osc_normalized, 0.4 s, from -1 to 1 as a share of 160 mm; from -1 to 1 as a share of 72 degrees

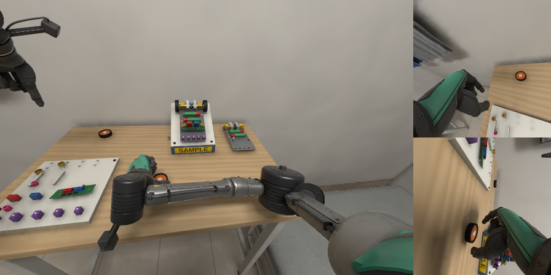R 498 -13 886, 42 -57 -70, 80 59 0, 44, tips 15 7 124, 15 87 125, 6 44 74, -10 40 66, -21 39 60. L 699 266 1082, 0 0 -100, -88 -47 0, 12, tips 15 -28 124, 15 -66 125, 6 -44 74, -10 -40 66, -21 -39 59. Base. Head -20 26. Camera 166 -32 1264, 75 -31 -58, -34 -94 6

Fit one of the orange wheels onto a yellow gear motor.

[-0.004, 0.000, -0.110, 0.001, 0.003, 0.003, 0.09, 0.000, 0.000, 0.000, 0.000, 0.000, 0.000, 0.000, 0.000, 0.000, 0.000, 0.000, 0.000, 0.000, 0.000, 0.000, 0.000, 0.000, 0.000, 0.000, 0.000, 0.000, 0.74, 0.000, 0.000, 0.000, 0.000, 0.000, 0.000, 0.000, 0.000, 0.000, 0.000, 0.000, 0.000, 0.000, 0.000, 0.000, 0.000, 0.000, 0.000, 0.000, 0.000]
